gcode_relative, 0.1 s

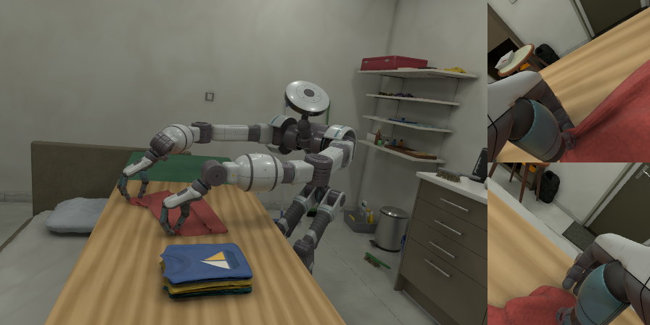R 1024 -275 34, -1 1 -100, 90 -43 -1, 31, tips 21 33 153, 30 83 154, 6 84 155. L 1068 74 20, 3 -1 -100, -89 45 -3, 0, tips 20 -51 151, 25 -71 154, 5 -65 153. Base. Camera 1770 971 551, -74 -64 -22, -67 74 11

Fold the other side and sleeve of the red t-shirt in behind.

T1 G91 G1 X-0.4 Y0.4 Z-3.9 A0.0 B0.0 C0.0 S30.9
